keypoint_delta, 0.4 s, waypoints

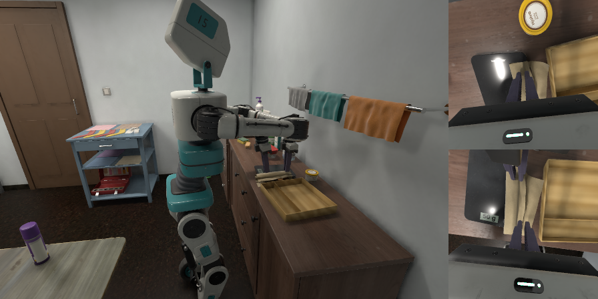R 220 506 1042, 18 98 3, 13 1 -99, 8. L 345 527 1092, -1 100 0, 13 0 -99, 10. Base. Camera 588, -1 35 94, 100 2 0

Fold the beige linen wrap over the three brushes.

R513496432498499503499499494 L503500470501500499500500508 B500500500
